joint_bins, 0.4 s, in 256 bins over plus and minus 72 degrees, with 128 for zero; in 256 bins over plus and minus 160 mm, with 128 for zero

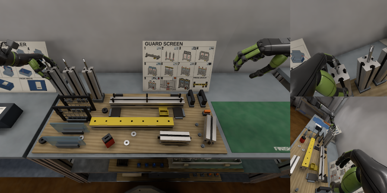R joints 64 72 -41 85 128 -82 -56, 464 -340 345, 12 32 -94, 32 88 34, 46, tips 15 16 124, 23 77 125, 6 77 125, -10 40 66, -21 39 59. L joints 77 56 -70 45 110 -60 -12, 619 456 214, 0 -43 -90, -100 0 0, 58, tips 15 -11 125, 24 -83 125, 6 -83 125, -10 -40 66, -21 -39 60. Torso joints 460. Base. Head 0 49. Camera 102 0 626, 66 0 -75, 0 -100 0

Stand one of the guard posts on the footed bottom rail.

128 128 128 128 128 128 128 123 128 128 128 128 128 128 128 128 128 128 128 128 128 128 128 128 128 128 128 128 128 128 69 128 118 128 128 139 128 128 139 128 128 128 128 128 128 128 128 128 128 128 128 128
